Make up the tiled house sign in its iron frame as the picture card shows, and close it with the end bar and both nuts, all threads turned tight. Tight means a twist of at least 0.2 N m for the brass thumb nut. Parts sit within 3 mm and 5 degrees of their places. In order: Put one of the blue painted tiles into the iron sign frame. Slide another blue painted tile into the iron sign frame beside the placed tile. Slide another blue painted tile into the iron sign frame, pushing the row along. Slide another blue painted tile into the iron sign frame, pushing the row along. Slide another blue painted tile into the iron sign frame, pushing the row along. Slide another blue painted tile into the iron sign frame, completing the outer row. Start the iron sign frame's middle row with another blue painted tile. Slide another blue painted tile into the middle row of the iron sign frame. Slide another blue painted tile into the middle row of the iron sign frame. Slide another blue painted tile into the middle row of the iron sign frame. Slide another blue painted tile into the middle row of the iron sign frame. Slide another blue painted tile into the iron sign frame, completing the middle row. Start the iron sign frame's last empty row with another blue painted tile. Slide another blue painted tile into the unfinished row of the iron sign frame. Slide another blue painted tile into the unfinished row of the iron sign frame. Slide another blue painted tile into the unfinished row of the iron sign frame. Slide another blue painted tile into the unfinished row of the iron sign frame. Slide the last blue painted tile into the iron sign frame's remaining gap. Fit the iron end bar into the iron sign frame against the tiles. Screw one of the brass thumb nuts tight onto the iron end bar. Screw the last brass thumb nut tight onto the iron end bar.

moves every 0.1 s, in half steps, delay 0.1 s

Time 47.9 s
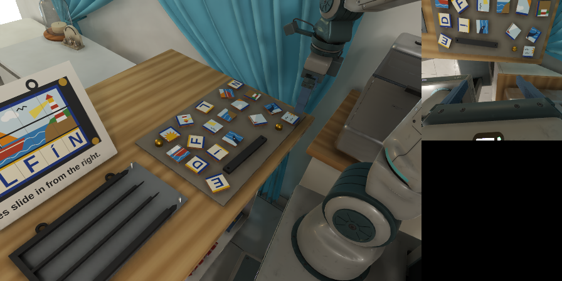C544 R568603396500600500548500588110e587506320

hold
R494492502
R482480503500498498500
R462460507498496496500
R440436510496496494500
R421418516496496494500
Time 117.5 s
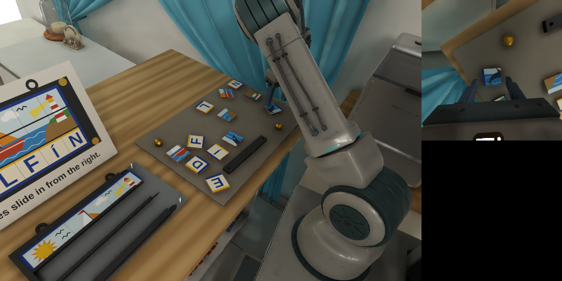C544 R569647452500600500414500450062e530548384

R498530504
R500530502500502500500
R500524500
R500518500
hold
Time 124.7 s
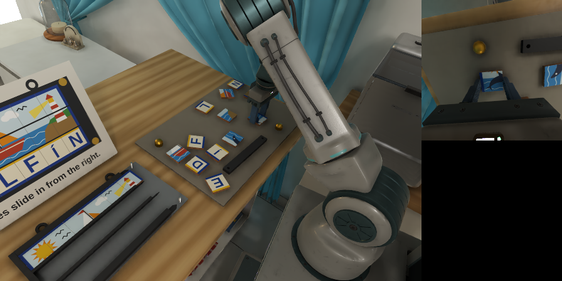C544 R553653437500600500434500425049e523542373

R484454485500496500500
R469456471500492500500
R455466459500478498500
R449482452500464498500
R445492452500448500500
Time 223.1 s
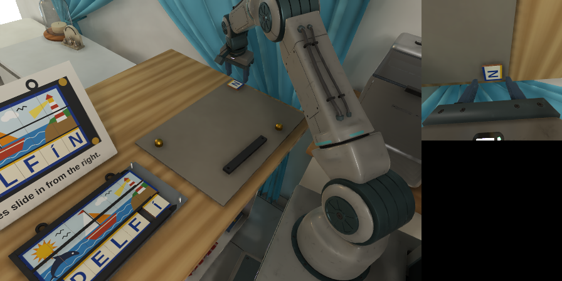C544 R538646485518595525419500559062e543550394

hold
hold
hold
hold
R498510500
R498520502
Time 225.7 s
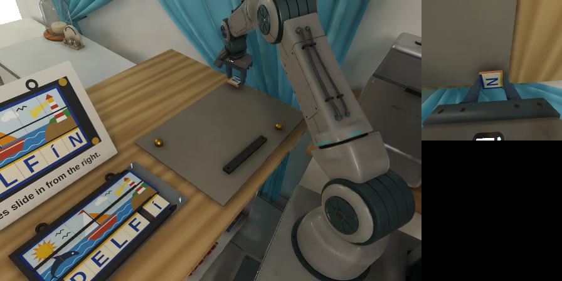C544 R536647484518595525419500559049e542550393

R467512453
R479538469
R490544488
R500536498
R500522500
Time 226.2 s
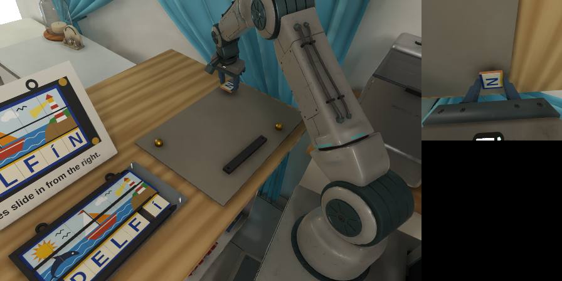C544 R530651475518595525419500559049e537548389

hold
R500502500
hold
hold
R500500500500500500513
hold
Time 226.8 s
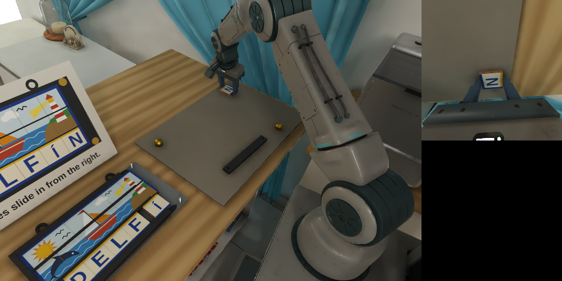C544 R530653475518595525419500559049e537549389

hold
hold
R500494500
R500484500
R500480500500504500500
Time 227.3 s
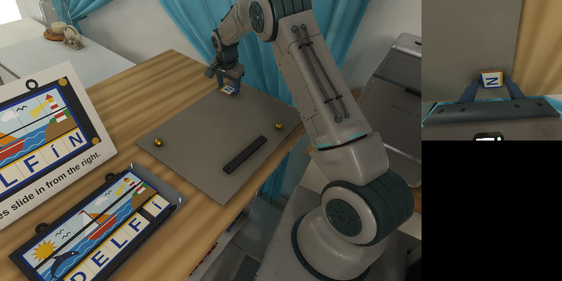C544 R530652475518595525419500559062e537548389

R500484498498512502500
R500490496496530504500
R502492496494552508500
R500494494492572512500e488530514
R498496494491586516500
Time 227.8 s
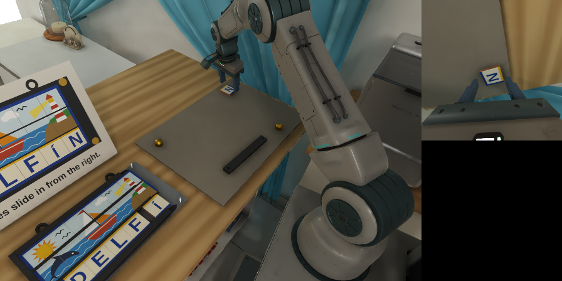C544 R530649474520597514445499583062e536551390

R496494494493592518500
R498492496495592520500
R498494498497592520500
R498494500501592518500
R498494502503584516500
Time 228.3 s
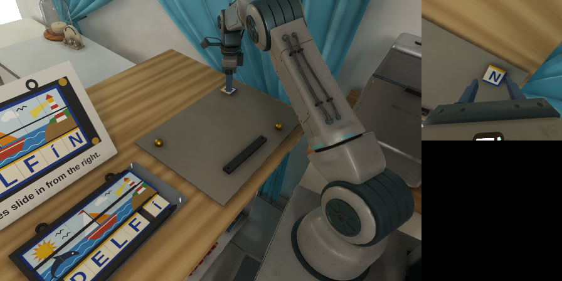C544 R529647474508600498525500597062e538555394

R498494504506568514500
R502496506506546510500
R506498508502524504500
R506498508
R504500506500502500500
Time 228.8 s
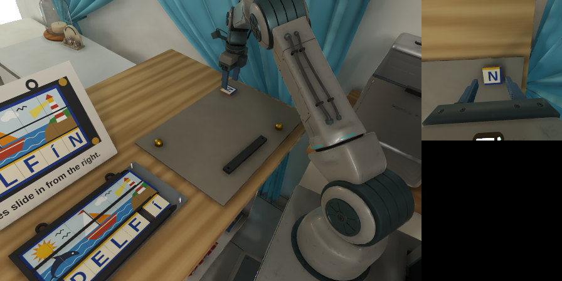C544 R530646475500600500559500581062e539554394

hold
hold
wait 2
R500510498
R500522498
R500530498e490514504
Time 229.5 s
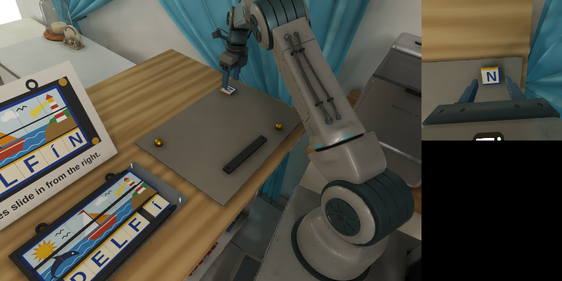C544 R530647475500600500559500581062e539555395

R502530498
R500526498
R500518500
hold
hold
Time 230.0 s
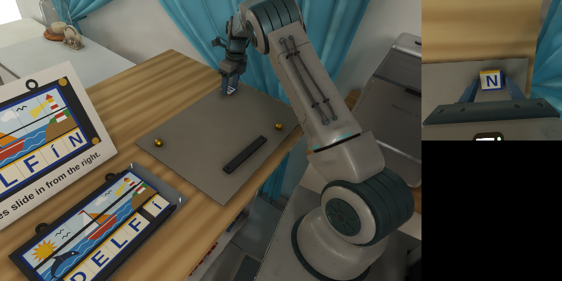C544 R530654475500600500559500581062e538558396

R500500500500500500479
hold
R500500500
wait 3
R500484500
R498468496
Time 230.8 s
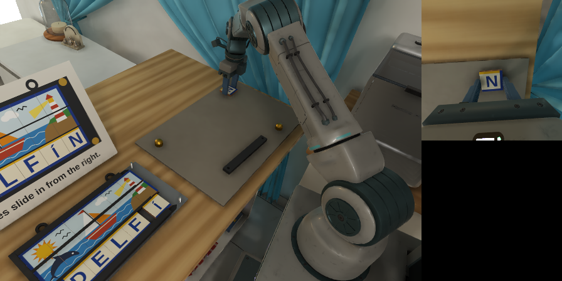C544 R530654475500600500559500581049e538558396

R491454476
R484452449
R473464415
R466480387
R460492373
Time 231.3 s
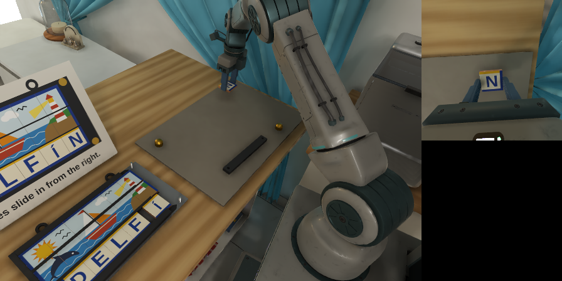C544 R526644462500600500559500581049e535542382

R458496371
R458500371e483444415
R460500371e487450416
R460500373e493454418
R458500373e498460422
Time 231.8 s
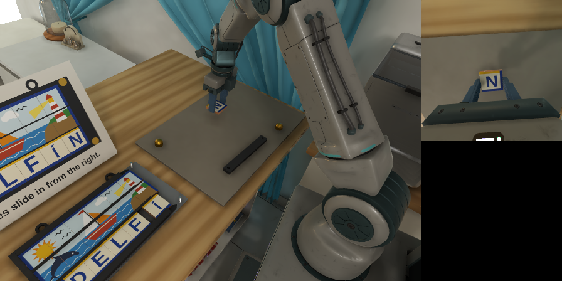C544 R517643432500600500559499581049e532530364

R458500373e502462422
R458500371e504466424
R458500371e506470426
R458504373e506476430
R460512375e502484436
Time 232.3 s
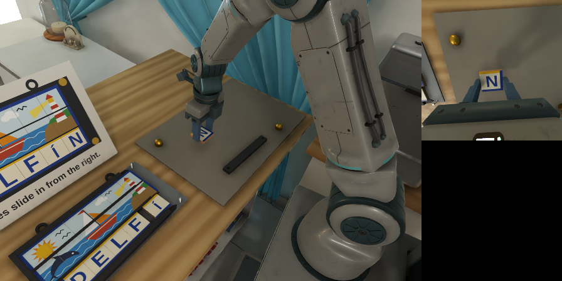C544 R505644394500600500559499581049e532519341

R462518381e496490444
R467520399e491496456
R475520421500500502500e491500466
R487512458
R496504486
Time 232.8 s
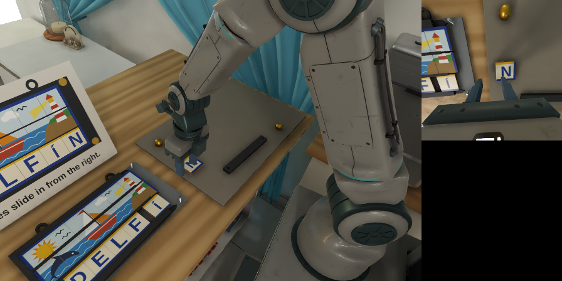C544 R497648370500600501559499581041e531518331

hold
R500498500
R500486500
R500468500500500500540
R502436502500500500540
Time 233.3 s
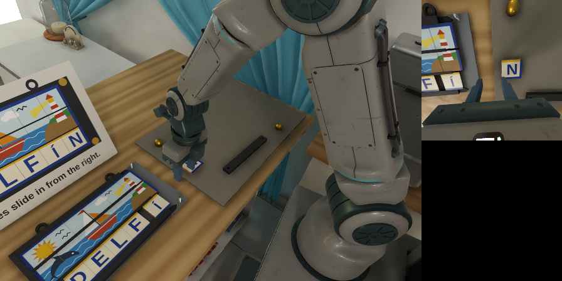C544 R497646368500600501559500581041e533517329

R508406506500500500540
R523400523500500500529
R539414541
R550448554
R554478558
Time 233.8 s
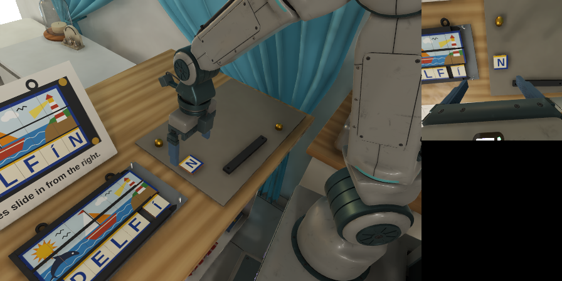C544 R501626372500600501559500581110e549510327

R547498548
R531500533
R515500517
hold
hold
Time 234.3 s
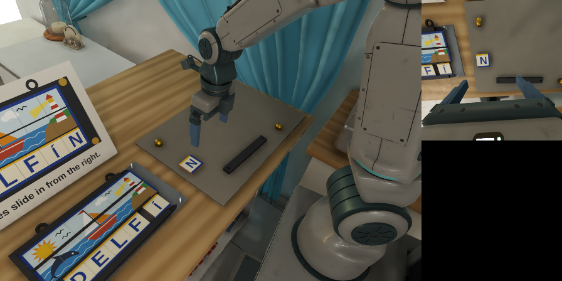C544 R511624383500600500559500581110e553509330

hold
R500500500498500500500
hold
hold
hold
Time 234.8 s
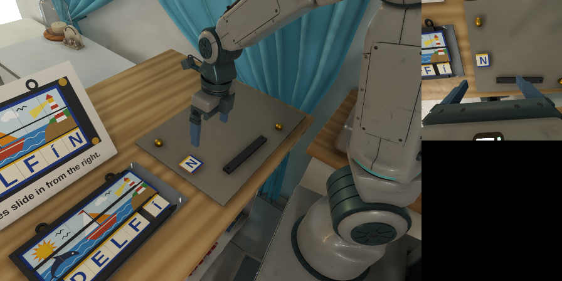C544 R511624383500600500559500581110e553509330

R494514498
R486530498500502500500
R474556495
R466576493500502500460
R464582491502502500460
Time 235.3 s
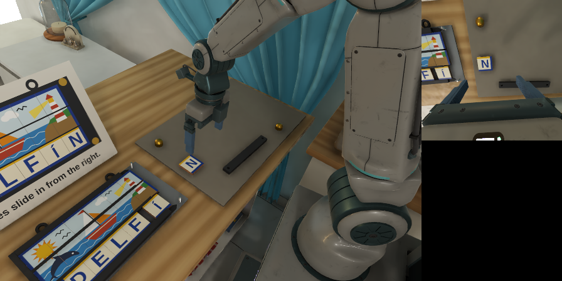C544 R507632382500600499559500580110e546511331

R470572493502502500460
R478550493500502500489
R486530498
R494512500500500502500e486508500
R498504500
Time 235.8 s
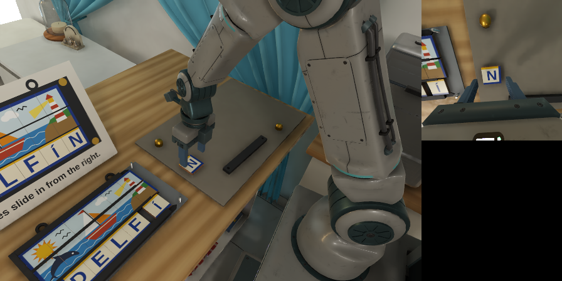C544 R501646381500600500561500579062e531519335

hold
hold
hold
R500508500
R500520500
R500530500
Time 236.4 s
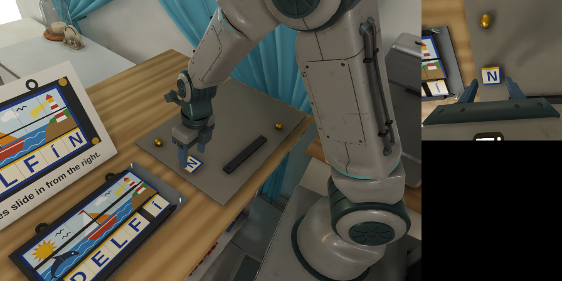C544 R501648380500600500561500580062e529520336

R500532500
R500524500
R500516502
R500508500
hold
